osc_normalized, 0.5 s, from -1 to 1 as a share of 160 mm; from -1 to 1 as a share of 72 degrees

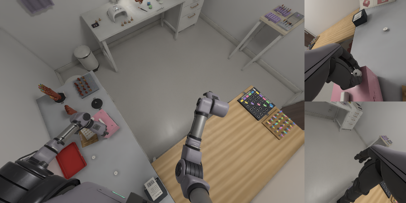R 597 -184 315, 0 0 -100, 100 0 0, 96, tips 15 -12 123, 26 105 124, 5 106 125, -16 106 122, -40 102 103. L 175 400 133, 0 1 -100, 6 100 1, 15, tips 14 -30 124, 22 -60 125, 5 -61 125, -12 -41 58, -27 -39 53. Base. Camera 212 21 1052, 34 14 -93, 38 -93 0

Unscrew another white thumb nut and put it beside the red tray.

[0.000, 0.000, 0.000, 0.000, 0.000, 0.000, -1.00, 0.000, 0.000, 0.000, 0.000, 0.000, 0.000, 0.000, 0.000, 0.000, 0.000, 0.000, 0.000, 0.000, 0.000, 0.000, 0.009, 0.003, -0.004, 0.002, 0.003, 0.767, 0.99, 0.000, 0.000, 0.000, 0.000, 0.000, 0.000, 0.000, 0.000, 0.000, -0.001, -0.010, -0.016, -0.001, -0.003, -0.007, 0.000, 0.000, 0.000]
